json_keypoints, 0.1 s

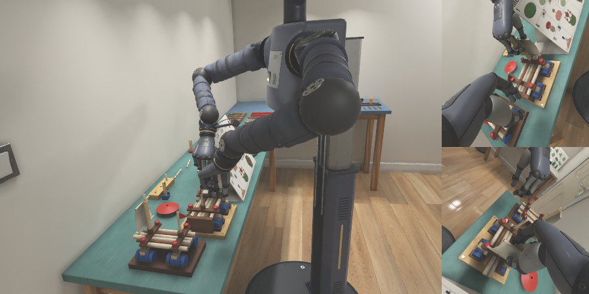R 360 -20 166, 0 -4 -100, 35 94 -4, 17, tips 15 30 125, 24 60 126, 6 64 125, -10 41 61, -21 40 55. L 351 174 179, 0 0 -100, -48 88 0, 20, tips 15 -29 125, 23 -64 125, 7 -65 125, -10 -40 66, -21 -39 60. Base. Camera 429 975 620, -11 -94 -33, -99 14 -7
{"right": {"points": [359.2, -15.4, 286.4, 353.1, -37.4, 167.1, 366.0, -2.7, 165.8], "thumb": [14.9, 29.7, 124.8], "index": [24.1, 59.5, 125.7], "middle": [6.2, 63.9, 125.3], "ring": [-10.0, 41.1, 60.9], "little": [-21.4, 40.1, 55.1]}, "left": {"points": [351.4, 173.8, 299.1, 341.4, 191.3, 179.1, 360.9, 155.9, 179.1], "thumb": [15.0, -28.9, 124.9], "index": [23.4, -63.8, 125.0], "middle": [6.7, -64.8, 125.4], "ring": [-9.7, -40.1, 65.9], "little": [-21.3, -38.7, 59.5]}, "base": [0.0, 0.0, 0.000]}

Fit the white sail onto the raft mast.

{"right": {"points": [359.1, -15.5, 286.5, 352.8, -38.4, 167.3, 366.4, -2.1, 165.9], "thumb": [14.9, 28.1, 124.8], "index": [24.1, 61.5, 125.7], "middle": [6.2, 65.5, 125.3], "ring": [-10.2, 40.8, 61.5], "little": [-20.7, 40.1, 55.5]}, "left": {"points": [351.0, 173.9, 299.1, 341.1, 191.4, 179.1, 360.5, 156.1, 179.1], "thumb": [15.2, -29.2, 124.8], "middle": [6.7, -64.7, 125.5], "ring": [-9.8, -40.4, 66.1], "little": [-20.8, -38.8, 58.8]}}
